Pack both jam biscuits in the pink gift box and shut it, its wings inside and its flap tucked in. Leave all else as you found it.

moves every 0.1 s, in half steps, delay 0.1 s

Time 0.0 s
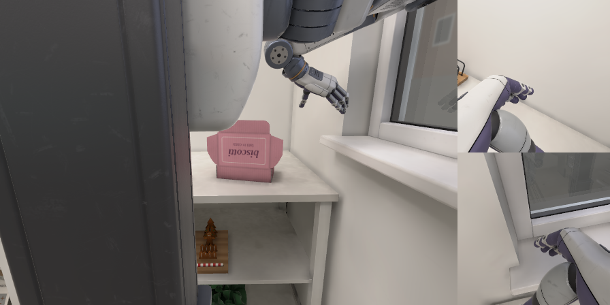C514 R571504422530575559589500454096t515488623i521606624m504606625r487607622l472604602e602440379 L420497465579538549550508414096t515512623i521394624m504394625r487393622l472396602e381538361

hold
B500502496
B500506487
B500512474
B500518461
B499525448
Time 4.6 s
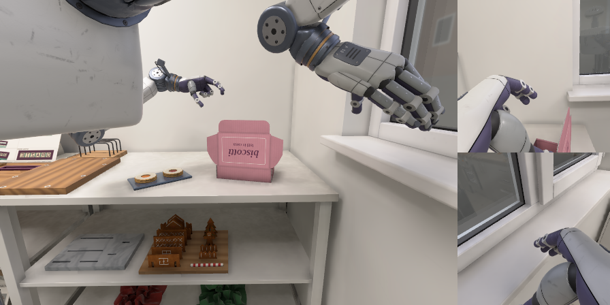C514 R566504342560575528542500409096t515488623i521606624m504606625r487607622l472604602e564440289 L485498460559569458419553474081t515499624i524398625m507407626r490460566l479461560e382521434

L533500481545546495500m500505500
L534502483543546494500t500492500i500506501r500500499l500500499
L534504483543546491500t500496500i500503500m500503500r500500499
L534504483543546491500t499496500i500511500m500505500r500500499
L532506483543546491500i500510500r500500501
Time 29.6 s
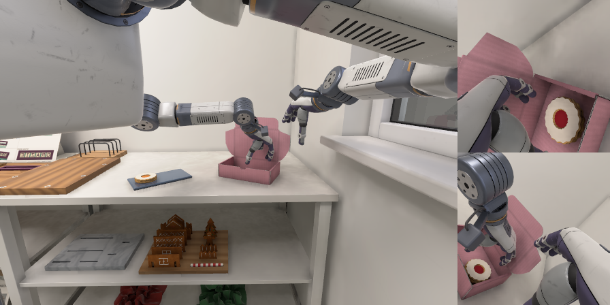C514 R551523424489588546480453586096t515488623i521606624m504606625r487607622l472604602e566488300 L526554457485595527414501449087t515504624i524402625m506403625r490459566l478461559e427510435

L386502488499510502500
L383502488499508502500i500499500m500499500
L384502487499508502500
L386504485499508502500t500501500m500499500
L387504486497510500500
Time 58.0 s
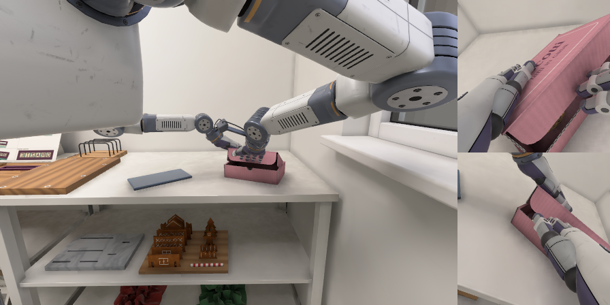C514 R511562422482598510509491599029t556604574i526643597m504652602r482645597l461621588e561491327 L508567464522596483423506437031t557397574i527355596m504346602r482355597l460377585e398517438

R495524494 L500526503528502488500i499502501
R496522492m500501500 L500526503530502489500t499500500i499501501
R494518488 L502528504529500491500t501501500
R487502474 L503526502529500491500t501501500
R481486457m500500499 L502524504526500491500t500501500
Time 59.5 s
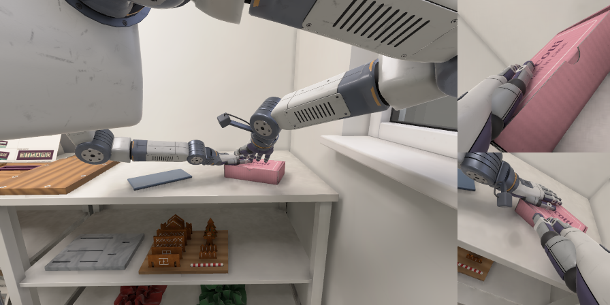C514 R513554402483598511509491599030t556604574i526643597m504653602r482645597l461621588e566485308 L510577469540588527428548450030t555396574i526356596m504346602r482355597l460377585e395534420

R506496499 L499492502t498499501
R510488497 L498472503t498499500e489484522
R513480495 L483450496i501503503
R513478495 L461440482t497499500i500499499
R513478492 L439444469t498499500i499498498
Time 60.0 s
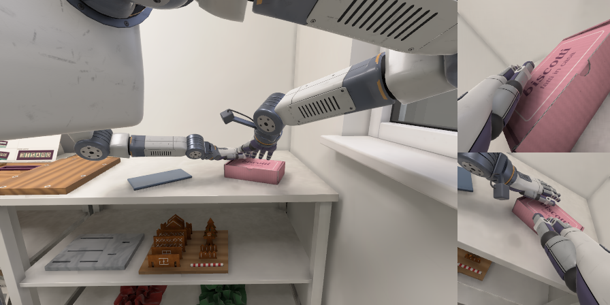C514 R515551401483598511509491599030t556604574i526643597m504653602r482645597l461621588e567482306 L507568467539588527427547450028t554395575i528359599m504346602r482355597l460377585e389531424

R513478492 L423450463t501500500
R513480492 L416456460
R512480494 L414456459t499500500
R511484495 L434466468t502501500
L469484485t501500500
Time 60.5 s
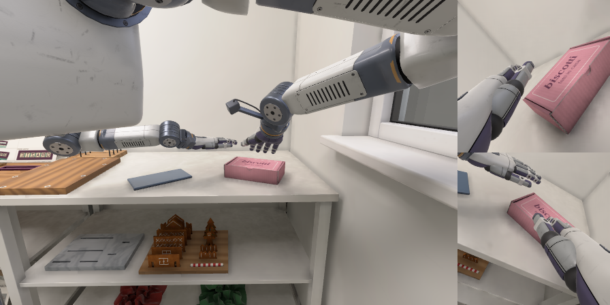C514 R518546399483598511509491599030t556604574i526643597m504653602r482645597l461621588e568478302 L486557458539588527427548450029t554396575i526357597m504346602r482355597l460377585e367527422

hold
L503502502
Lt501500500
hold
hold
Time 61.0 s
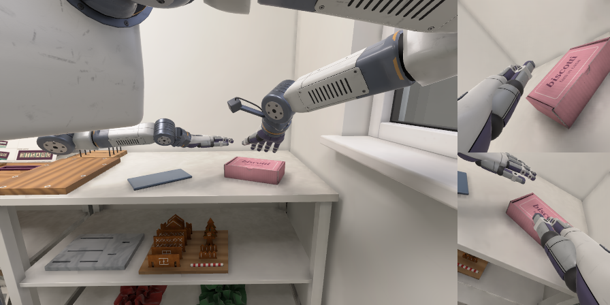C514 R519546399483598511509491599030t556604574i526643597m504653602r482645597l461621588e568478302 L486557457539588527427547450029t557396574i526357597m504346602r482355597l460377585e367526422

R498498499
L500500500t498499500
hold
hold
Lt501500500
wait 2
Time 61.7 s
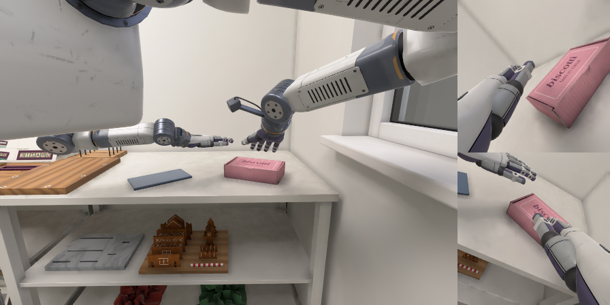C514 R518545399483598511509491599030t556604574i526643597m504653602r482645597l461621587e568478302 L486556457539588527427547450030t557397574i526357597m504346602r482355597l460377585e366526422

Lt499500500
Lt498499500
Lt498499500
Lt500499500
Lt499500500
Lt501501500
Lt499500500
Lt501500500
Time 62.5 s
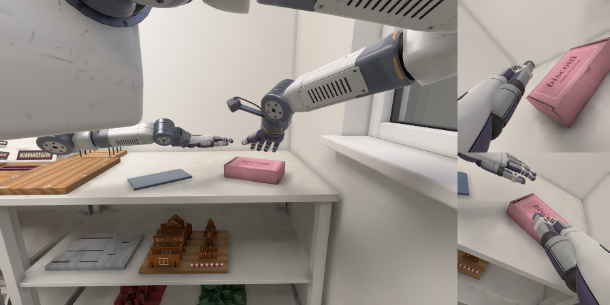C514 R518545399483598511509491599030t556604574i526643597m504653602r482645597l461621587e568478302 L486557457539588527427547450029t556396574i526357597m504346602r482355597l460377585e366526422

Lt500499500
hold
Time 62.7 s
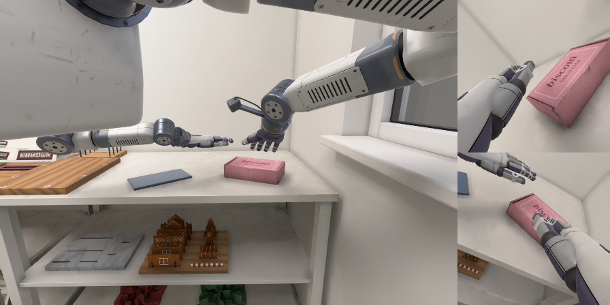C514 R518545399483598511509491599030t556604574i526643597m504653602r482645597l461622587e568478302 L486557457539588527427547450029t556396574i526357597m504346602r482355597l460377585e366526422

hold
hold
hold
Rl499502497
done
